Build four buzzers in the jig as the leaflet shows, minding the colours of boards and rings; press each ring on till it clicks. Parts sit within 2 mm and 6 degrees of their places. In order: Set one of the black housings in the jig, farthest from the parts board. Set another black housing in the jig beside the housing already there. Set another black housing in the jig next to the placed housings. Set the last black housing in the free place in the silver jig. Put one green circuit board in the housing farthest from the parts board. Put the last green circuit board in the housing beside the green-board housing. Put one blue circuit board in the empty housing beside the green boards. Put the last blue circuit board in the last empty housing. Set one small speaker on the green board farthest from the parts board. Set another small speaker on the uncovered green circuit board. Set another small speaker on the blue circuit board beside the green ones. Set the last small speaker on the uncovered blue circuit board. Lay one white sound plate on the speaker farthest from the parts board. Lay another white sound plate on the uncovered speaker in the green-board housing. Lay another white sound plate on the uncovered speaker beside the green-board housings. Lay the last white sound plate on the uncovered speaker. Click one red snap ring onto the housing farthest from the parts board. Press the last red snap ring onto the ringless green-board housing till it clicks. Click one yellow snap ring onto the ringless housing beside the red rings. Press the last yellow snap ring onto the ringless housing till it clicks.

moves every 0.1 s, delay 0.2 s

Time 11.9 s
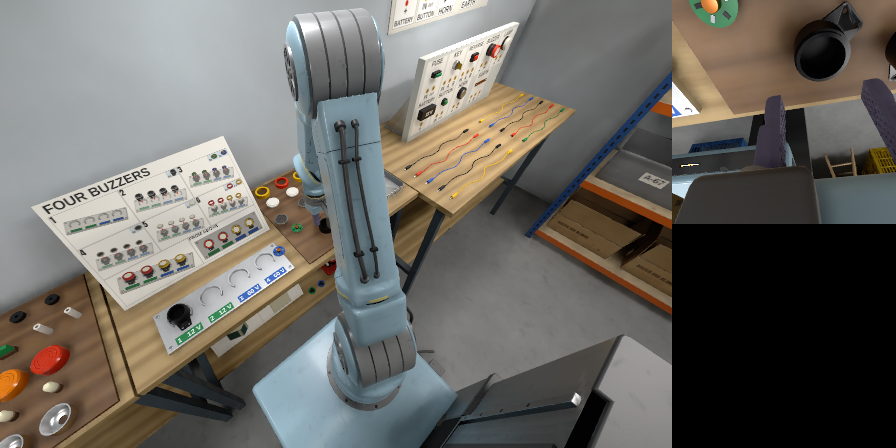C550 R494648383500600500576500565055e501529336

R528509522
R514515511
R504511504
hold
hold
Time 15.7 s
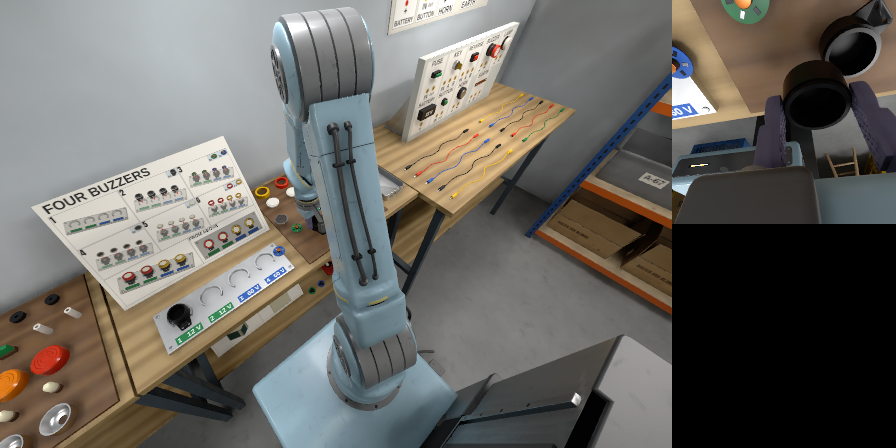C550 R475648369500600500576499565046e490527328

R449498462
R450498463499499500500
R450498463
R449498462
R450498463
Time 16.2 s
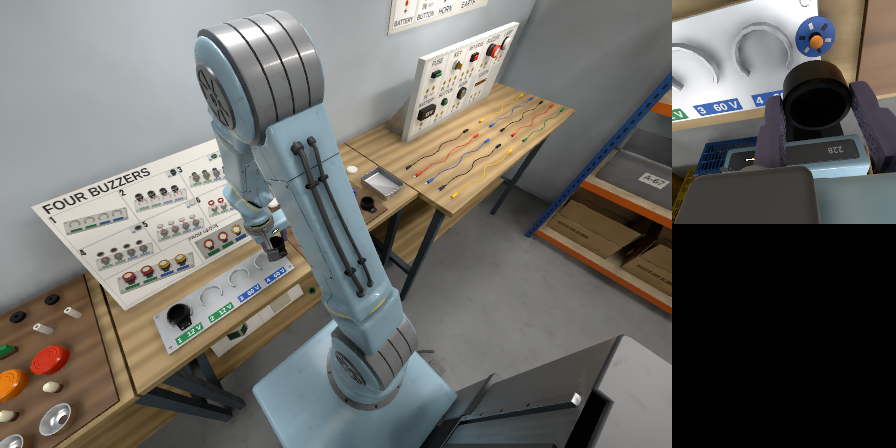C550 R444646346500600500575500566046e476527315

R450498463
R450499463
R457504467
R466510475
R479516485
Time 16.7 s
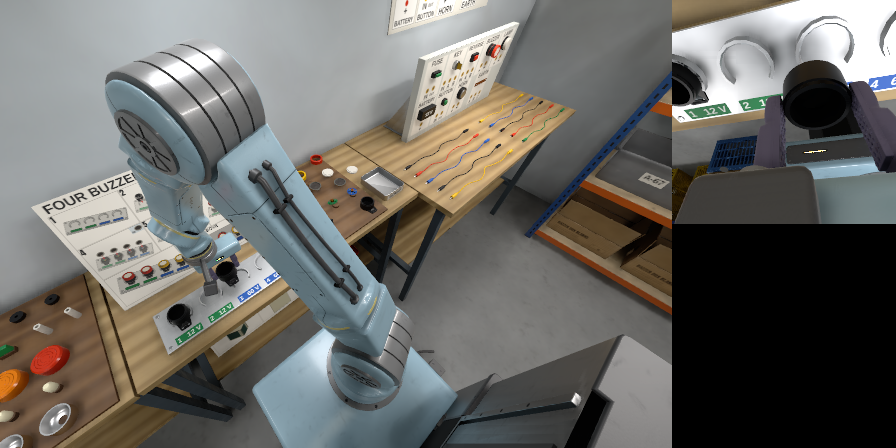C550 R420646327500600500575500566046e463531305

R493520495
R500513500
hold
R500500500
hold
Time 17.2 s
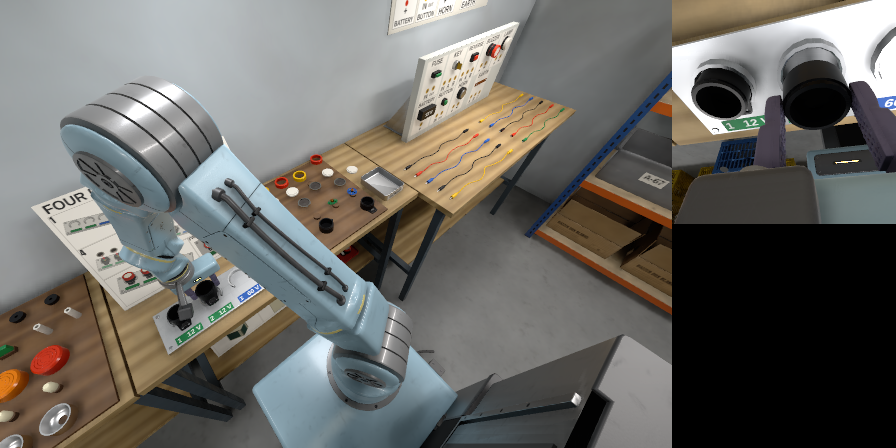C550 R412653322500600499575501566046e456535304

hold
hold
R500503500
R500506500
R500509500
R501510500
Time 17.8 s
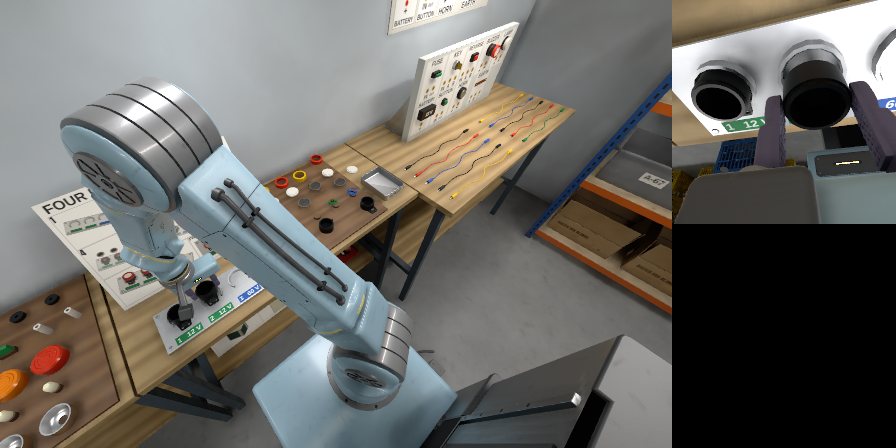C550 R412654322500600499575501566046e455536305

R500510500
R500508500
R500504500
hold
hold
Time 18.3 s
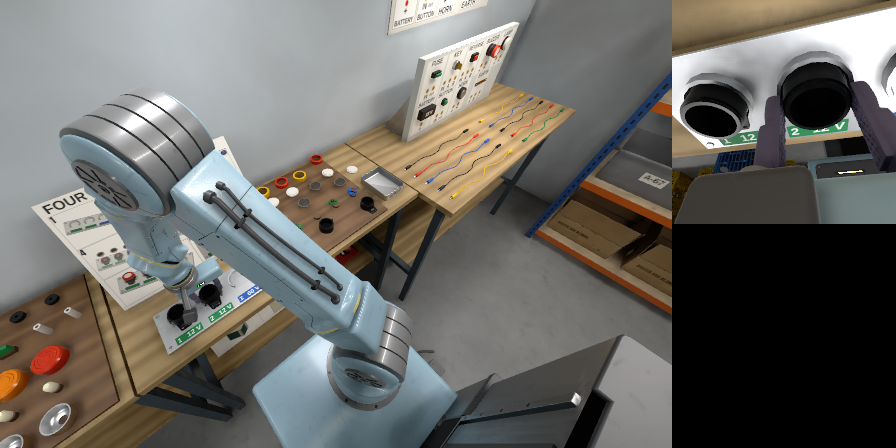C550 R412659322500600499575500566046e452538306

R500501500500500500510
R500500500500500500506
R500500500
hold
hold
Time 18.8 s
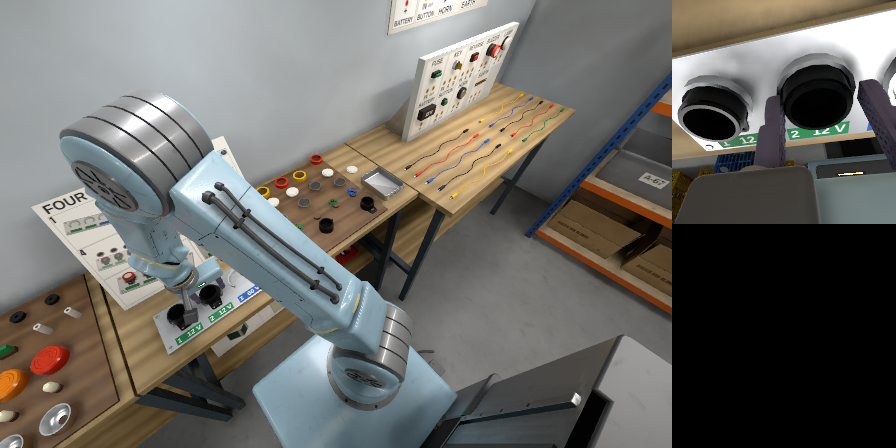C550 R412659322500600499575500566052e452538306

hold
R500499500
R499497499
R499487499
R501477501
R512474509
R524478519
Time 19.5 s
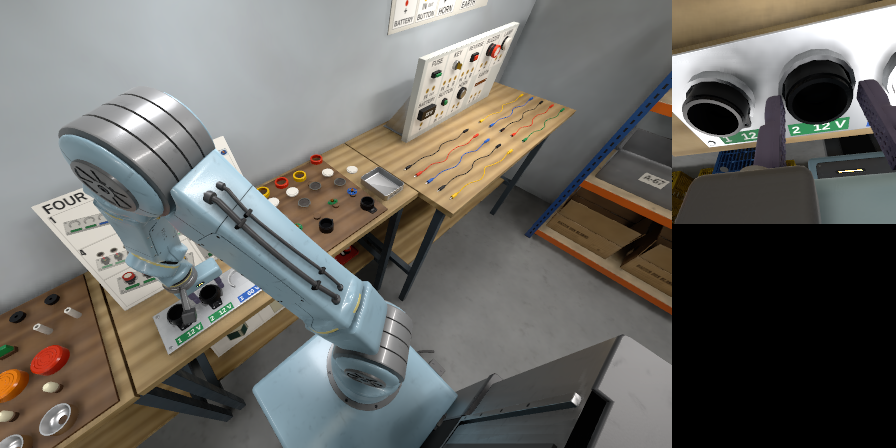C550 R412653322500600499575501566052e455535304

R538487529
R547496535500500500503
R552500539500500500503
R552500539
R551500538
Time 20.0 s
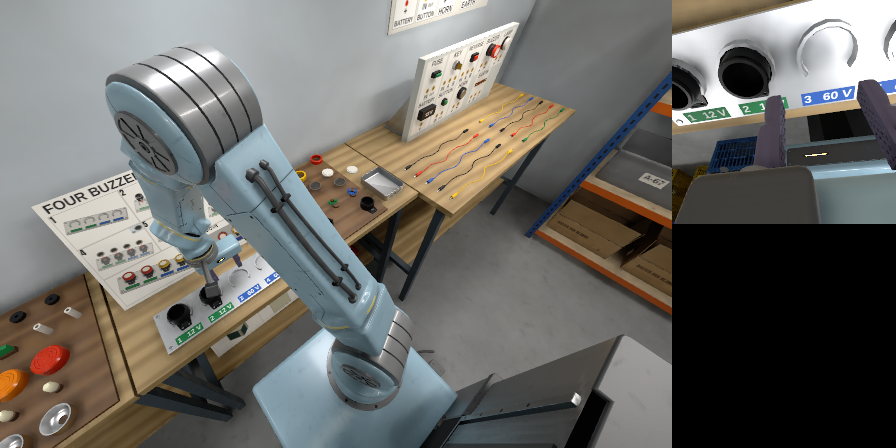C550 R430647335500600499575501566055e471528312

R551500538
R552500540
R550500539
R550500538
R552500539501501500500
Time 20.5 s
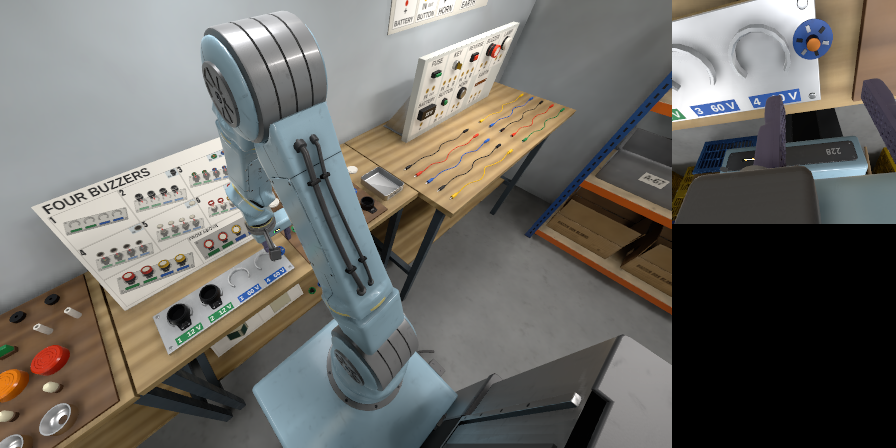C550 R462647359500600499575501566055e486527324

R552500540
R550500539
R551500539
R551500538
R552500539
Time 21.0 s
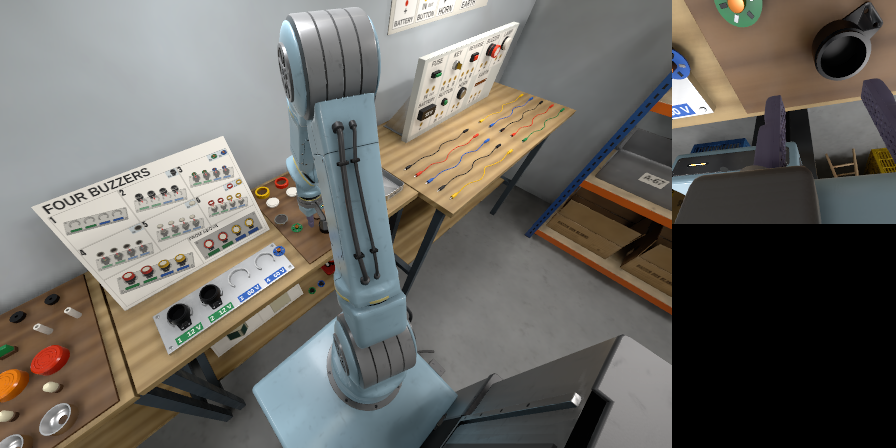C550 R490647381500600500576500565055e501529336

R552500540
R549500537
R542502532
R528509521
R514515511
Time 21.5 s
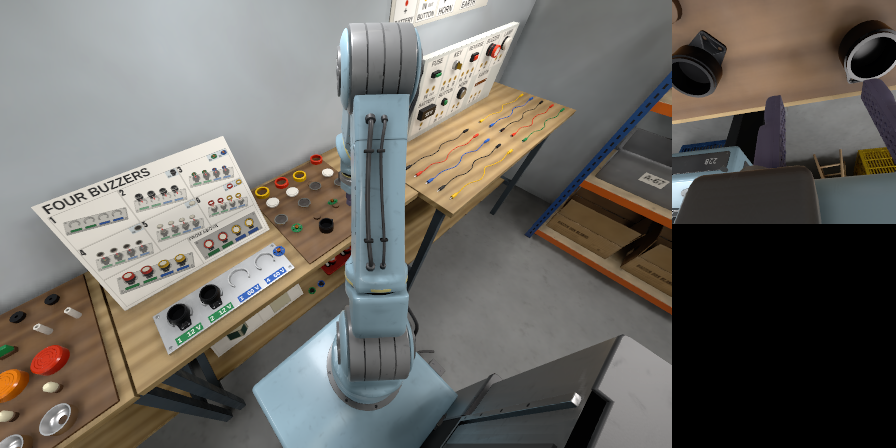C550 R517648401500600500576500565055e515535347

R504511504
hold
hold
hold
hold
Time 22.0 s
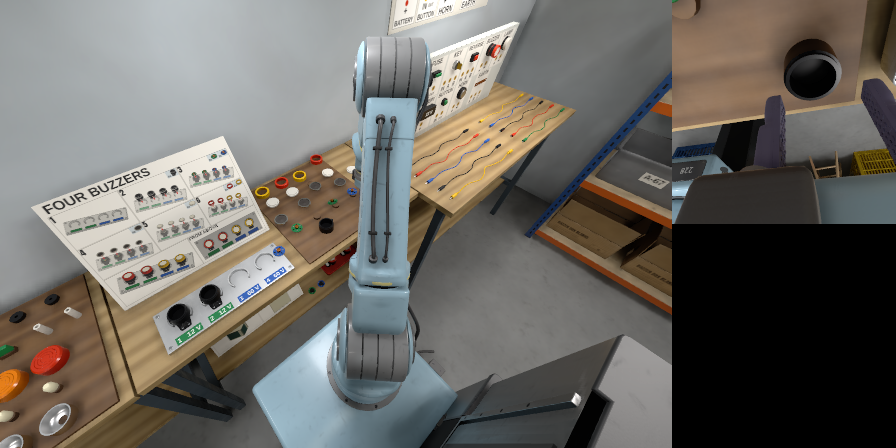C550 R520652404500600500576500565055e517539351

R499508500
R499516501
R499519501
R500517500
R501510501
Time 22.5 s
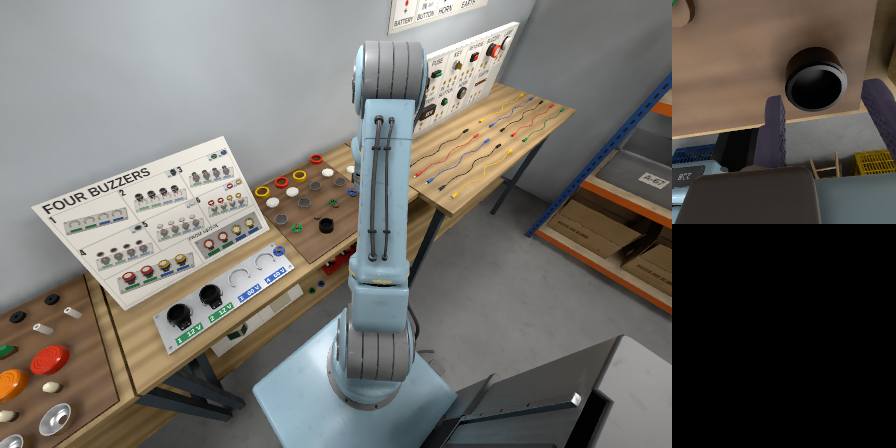C550 R520658404500600500576500565055e517541354

R502503502
R501500501
hold
R500500500500501500487
hold
R500500500
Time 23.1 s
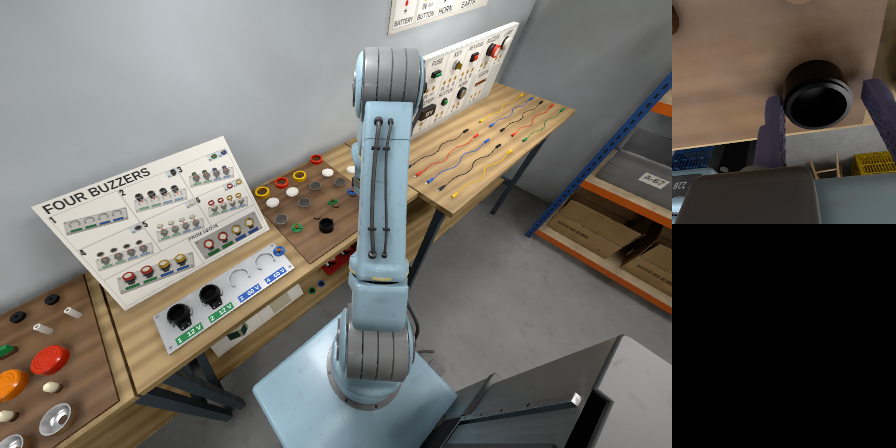C550 R520660404500600500576500565053e517543356

hold
R500500500500499500492
hold
hold
R500500500500501500504
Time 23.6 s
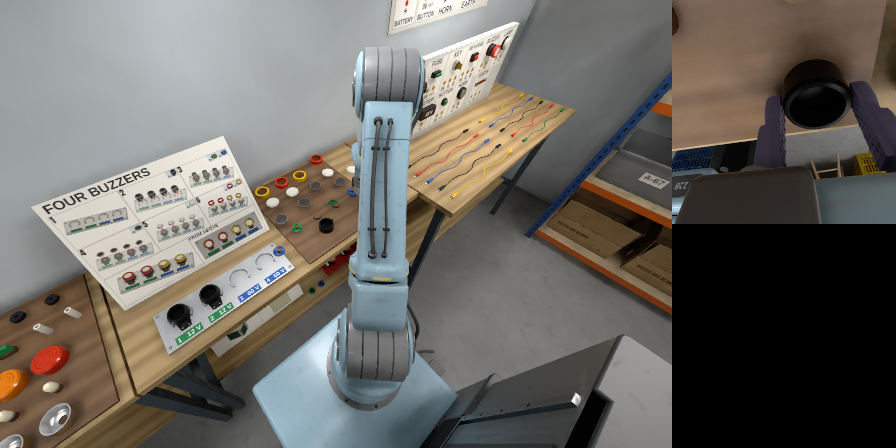C550 R520660404500600500576500565045e518543356

hold
R500500500500500500500
hold
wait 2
R499489499
R496478497
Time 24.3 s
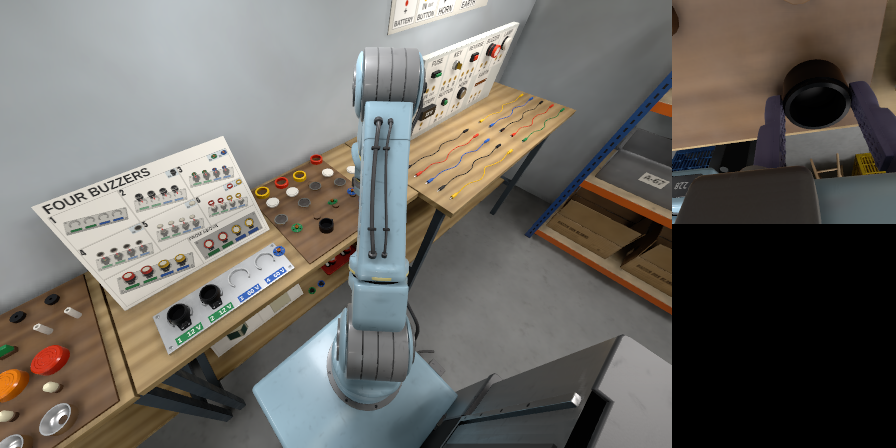C550 R520660404500600500576500565046e518543356

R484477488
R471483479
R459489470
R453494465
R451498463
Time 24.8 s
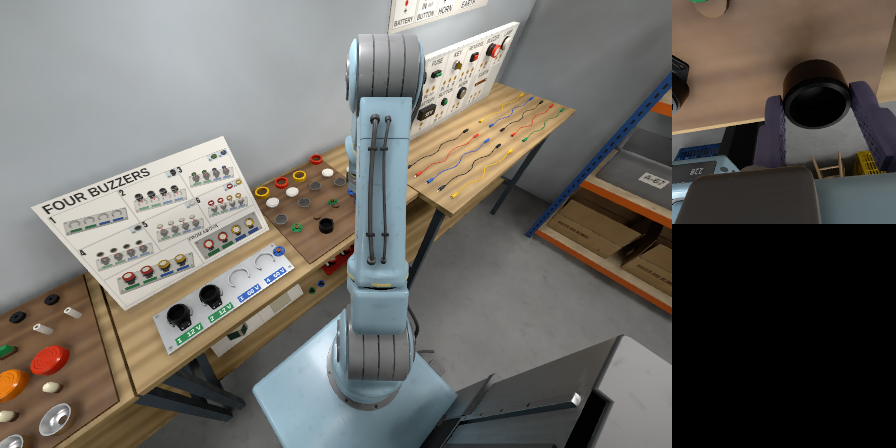C550 R511650398500600501576499565046e511535346

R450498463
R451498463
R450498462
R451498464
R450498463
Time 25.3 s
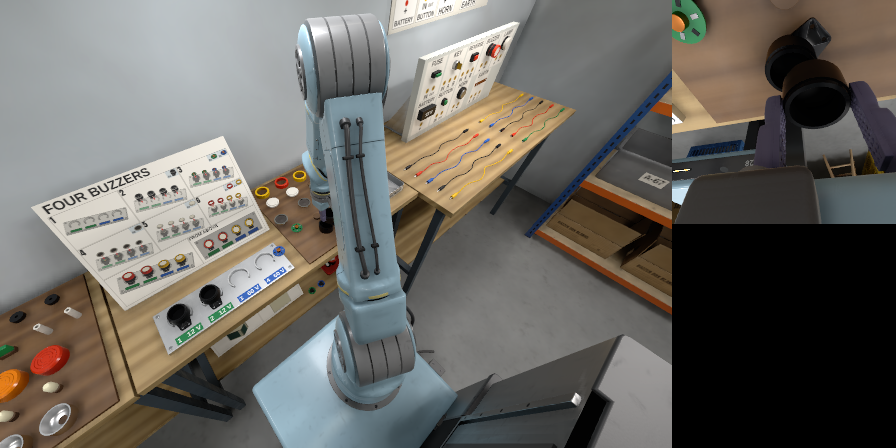C550 R485649377500600501576500565045e496529334

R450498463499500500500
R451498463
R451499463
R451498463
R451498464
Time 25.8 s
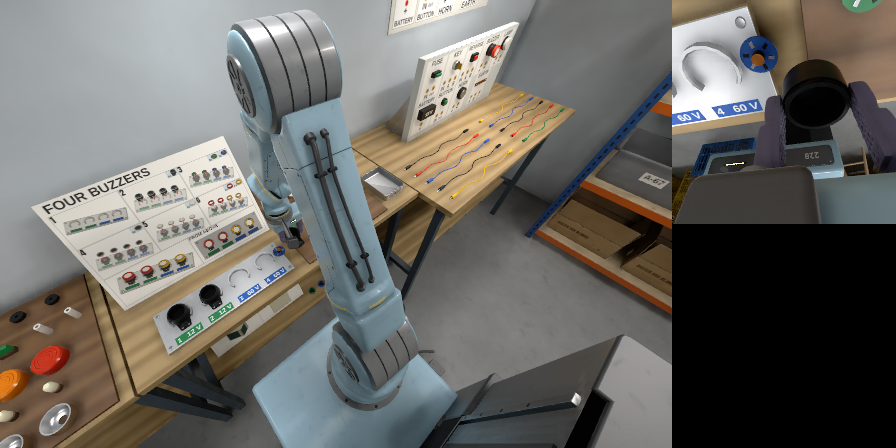C550 R455648355500600500576500565045e481527322

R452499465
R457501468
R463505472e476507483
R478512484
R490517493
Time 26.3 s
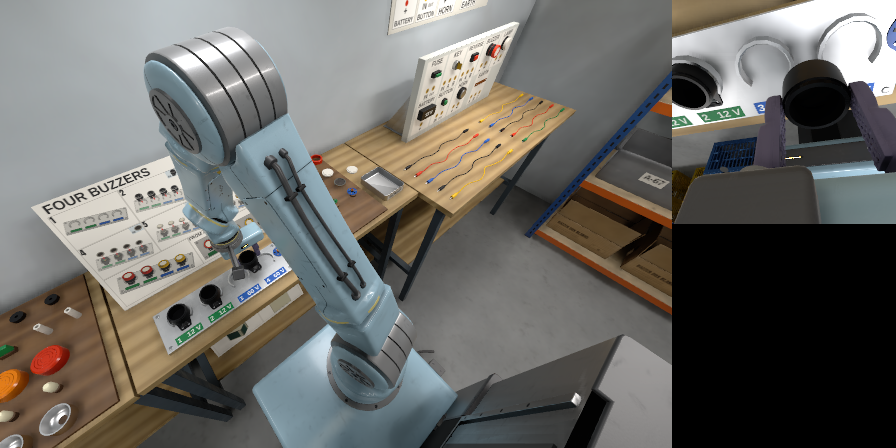C550 R430648337500600500576500565045e468529311

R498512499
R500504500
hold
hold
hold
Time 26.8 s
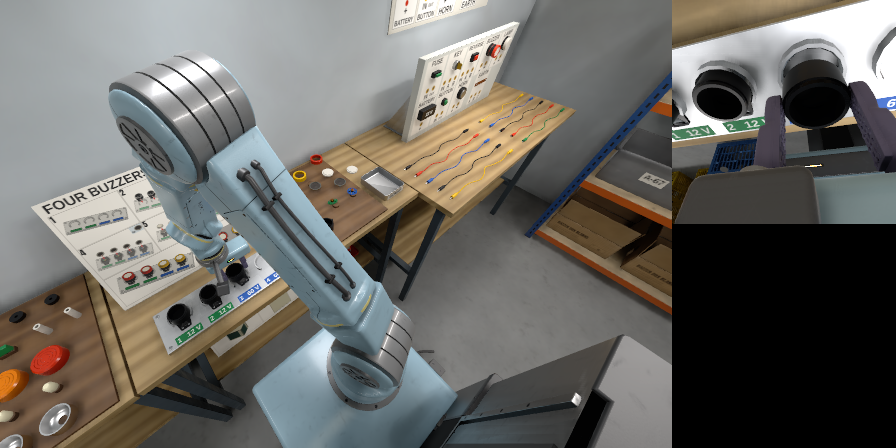C550 R428653335500600500576501565045e463532311

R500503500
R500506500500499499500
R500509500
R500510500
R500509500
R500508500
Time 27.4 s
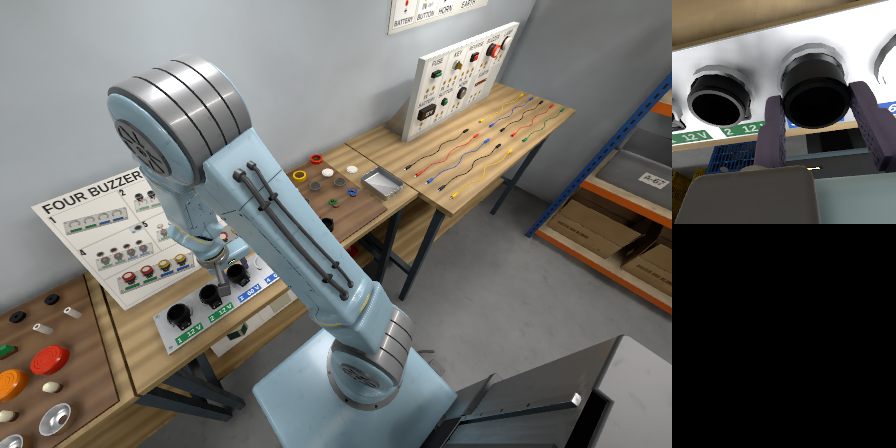C550 R428657335501600500576500565045e460534313

hold
R500501500
hold
hold
R500500500500500500510
